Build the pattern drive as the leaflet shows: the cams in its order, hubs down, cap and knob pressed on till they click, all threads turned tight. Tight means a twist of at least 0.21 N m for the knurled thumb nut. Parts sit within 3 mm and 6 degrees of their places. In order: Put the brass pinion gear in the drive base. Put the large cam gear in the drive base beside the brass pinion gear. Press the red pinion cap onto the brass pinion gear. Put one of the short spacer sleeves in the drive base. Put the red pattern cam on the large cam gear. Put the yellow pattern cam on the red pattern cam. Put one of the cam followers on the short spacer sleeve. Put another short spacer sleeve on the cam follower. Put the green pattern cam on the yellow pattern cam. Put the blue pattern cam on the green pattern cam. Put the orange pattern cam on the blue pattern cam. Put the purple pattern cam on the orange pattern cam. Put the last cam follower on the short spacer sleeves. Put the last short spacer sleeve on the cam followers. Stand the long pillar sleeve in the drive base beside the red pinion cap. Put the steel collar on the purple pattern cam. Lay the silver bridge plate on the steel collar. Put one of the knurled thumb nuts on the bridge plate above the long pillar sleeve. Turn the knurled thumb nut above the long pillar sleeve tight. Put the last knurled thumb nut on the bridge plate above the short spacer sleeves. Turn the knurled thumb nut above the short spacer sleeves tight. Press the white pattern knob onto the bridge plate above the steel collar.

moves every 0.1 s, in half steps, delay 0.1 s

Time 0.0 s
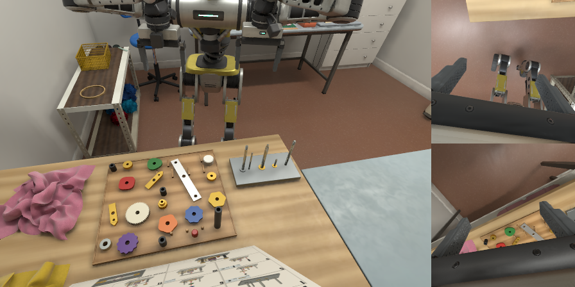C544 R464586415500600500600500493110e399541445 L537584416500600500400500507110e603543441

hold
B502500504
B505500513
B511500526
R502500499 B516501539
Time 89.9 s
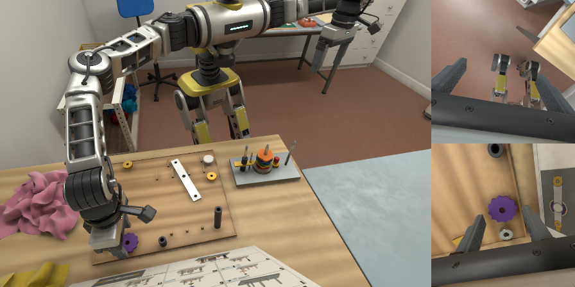C544 R452637300500600500516500401059e432565367 L595584421500600500416500446110e633543481

R501526502
R500524500
R500516500
R500508500
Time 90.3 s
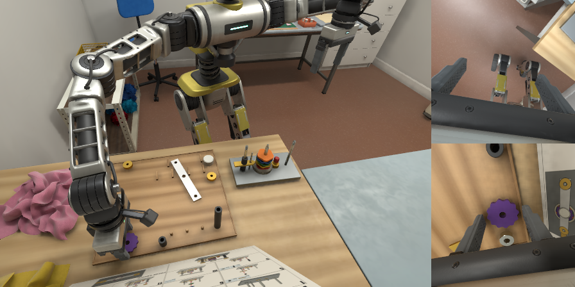C544 R451641300500600500516500401059e433567367 L595584421500600500416500446110e633543481

R500502500500500500460
R500500500500500500460
R500500500500500500460
R502500499500500500490
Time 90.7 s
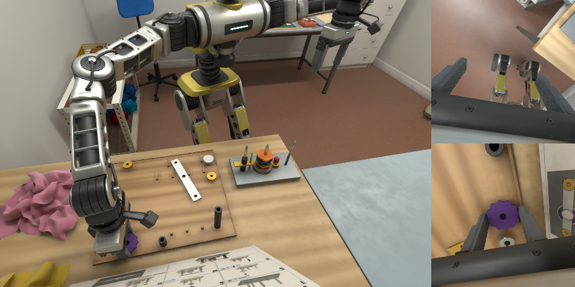C544 R451642300500600500516500401048e433567367 L595584421500600500416500446110e633543481

R508492504500500500490
R515478511500500500490
R535464524
R562454542
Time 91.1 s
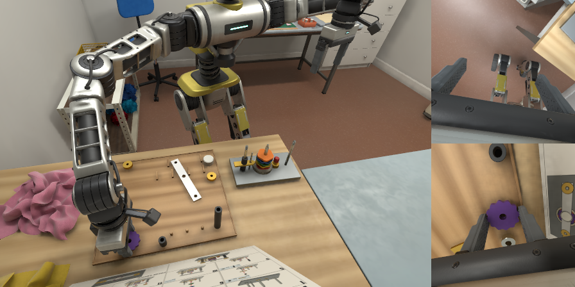C544 R454639302500600500516500401048e431565368 L595584421500600500416500446110e633543481

R587452556
R597452564
R598454565
R599456567
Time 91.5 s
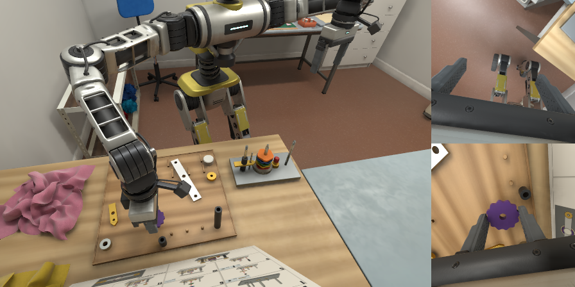C544 R470630312500600499516499401048e428562370 L595584421500600500416500446110e633543481

R602458567e523478488
R602460567e532480482
R602460567e539484479
R602464567e550480477
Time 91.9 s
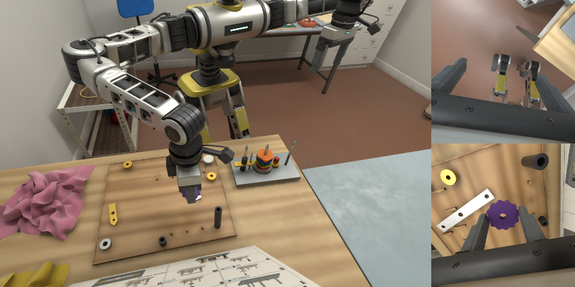C544 R495619329500600499516499401048e435557366 L595583421500600500416500446110e633543481

R602466567
R602466567
R603468569
R603470569
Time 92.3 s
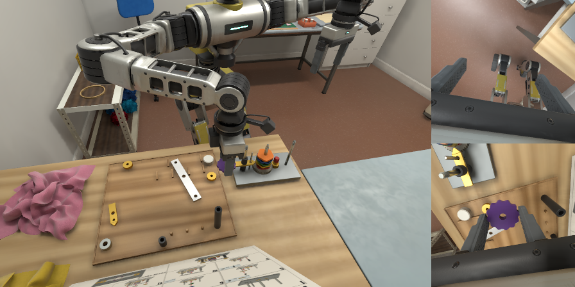C544 R517612344500600500516500401048e450553361 L595584421500600500416500446110e633543481

R602476567e590474488
R598484565e593480493
R579500552e576492497
R546522531e548508498
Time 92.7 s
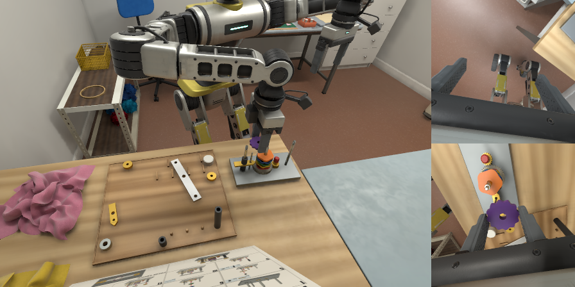C544 R537607356500600500516500401048e465549359 L595584421500600500416500446110e633543481

R518526512
R504514502
hold
R500500500
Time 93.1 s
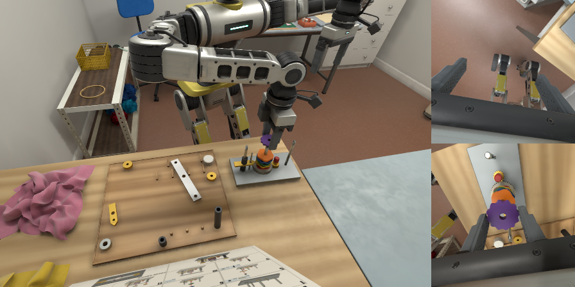C544 R543611361500600500516500401048e471551359 L595584421500600500416500446110e633543481

hold
R500500500
R500504500
R500510500
R500518500
R500520500
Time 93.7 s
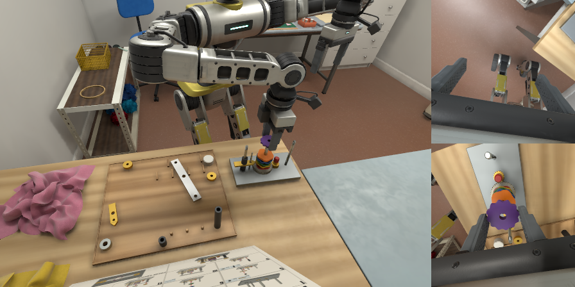C544 R543612361500600500516500401048e471551359 L595584421500600500416500446110e633543481

R500518500
R500514500
hold
hold
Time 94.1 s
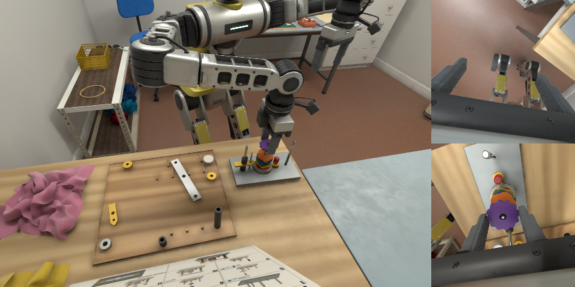C544 R543616361500600500516500401048e471553358 L595584421500600500416500446110e633543481

hold
R500516500
R500530500
R500534500
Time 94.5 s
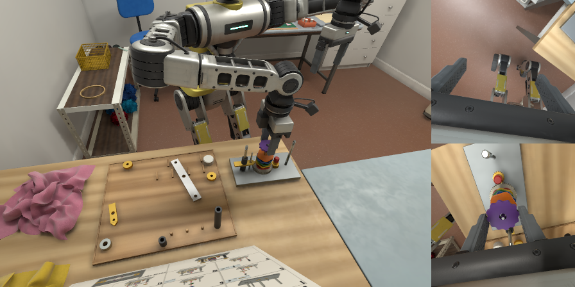C544 R543618361500600500516500401048e471555358 L595584421500600500416500446110e633543481

R500528500
R500516500
hold
hold
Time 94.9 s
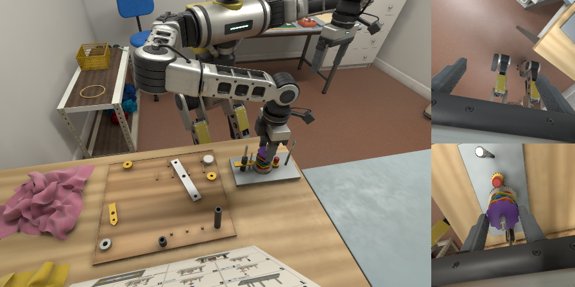C544 R543623361500600500516500401048e472557358 L595584421500600500416500446110e633543481

R500500500500500500514
hold
hold
hold
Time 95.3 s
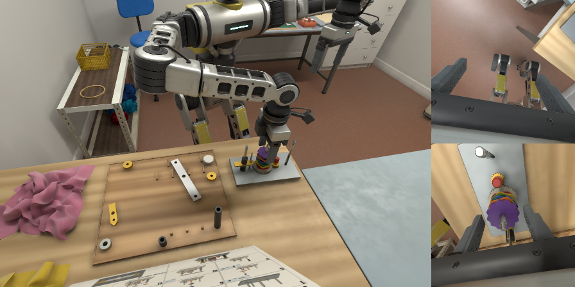C544 R543623361500600500516500401062e472557358 L595584421500600500416500446110e633543481

R500496500
R499478498
R489460495
R449462480500502500500
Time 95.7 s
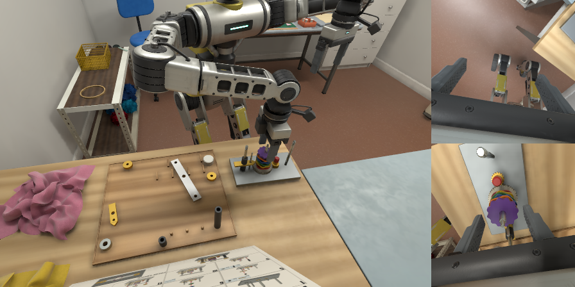C544 R542619360500600500516500401062e470555358 L595584421500600500416500446110e633543481

R404474462500508500500
R381484454500522500500
R376492453500534500493e385500525
R375498452501546502500e390500535
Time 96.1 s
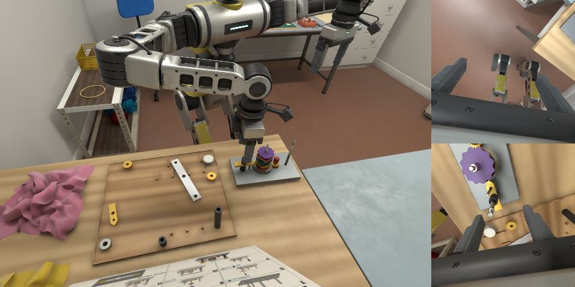C544 R522615352501600500505500400062e454554360 L595584421500600500416500446110e633543481

R374502450501556502485
R374504450501564502500
R374506450500568503489
R374510450498570501500
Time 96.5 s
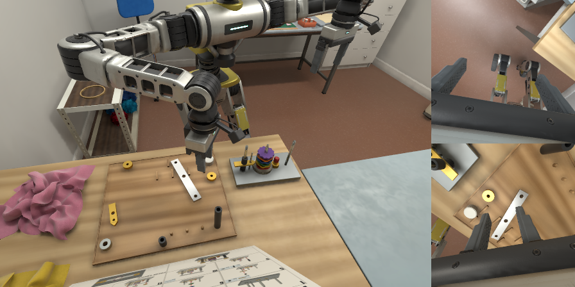C544 R491615340500600500456500410029e426557372 L595584421500600500416500446110e633543481

R375514452500570500500
R375518452501564502500
R376524451500558503500
R378530452498548501500
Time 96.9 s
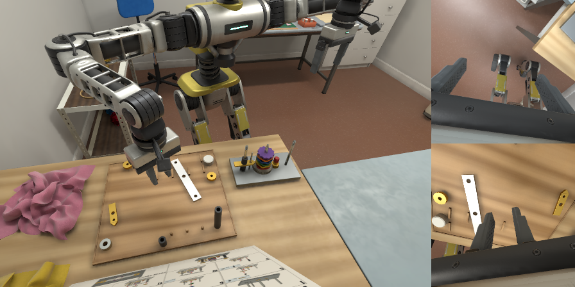C544 R467619331500600500422500438029e416560380 L595584421500600500416500446110e633543481

R380538455500538500500
R391552457500524500500
R407564463498512501500
R442562477
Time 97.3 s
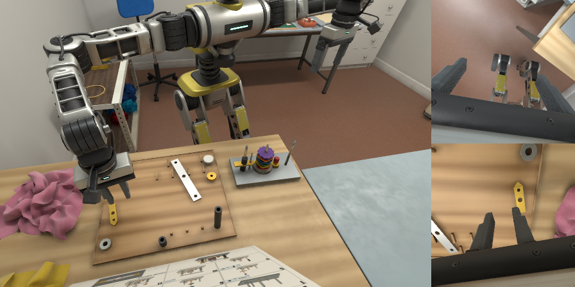C544 R442628321501600501409501460029e411563386 L595584421500600500416500446110e633543481

R476552490
R495530496
R500510497
hold
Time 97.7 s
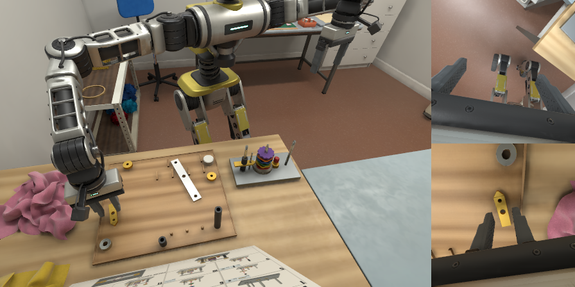C544 R436637319500600500408500460029e412564385 L595584421500600500416500446110e633543481

hold
R501512502
R501522502500498500500
R501524502
R502520499
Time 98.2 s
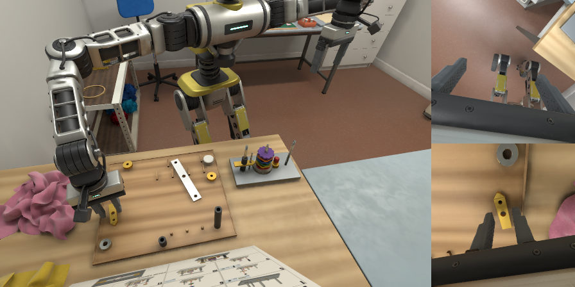C544 R436641319500600500409500459029e412564384 L595584421500600500416500446110e633543481

R500512500
R500504500500500500471
hold
hold
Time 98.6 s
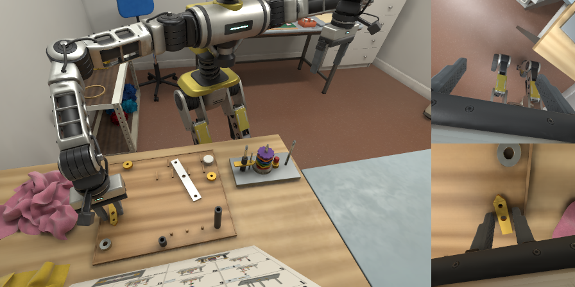C544 R436643319500600500409500459024e413564383 L595584421500600500416500446110e633543481

hold
R503496500
R512484506
R528470512500498500500
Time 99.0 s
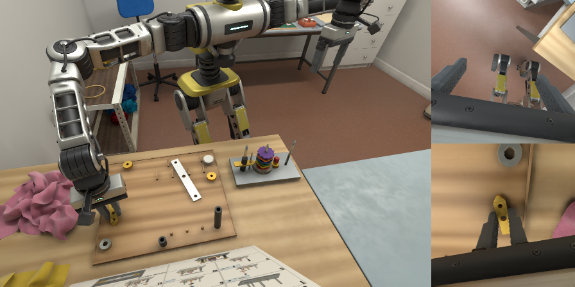C544 R438641320500600500409500459018e412564384 L595584421500600500416500446110e633543481

R557458525500492500500
R587452536500482500500
R605450543501466502500
R610452547503452500500e518488480
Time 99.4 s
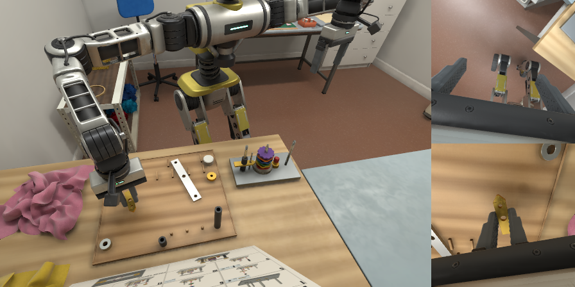C544 R455631327499600499416499446017e412563384 L595584421500600500416500446110e633543481

R612454548502438499500e525484473 Le502506499
R615456548502430499500e534482466
R615456548500424500500
R614458549500422500500
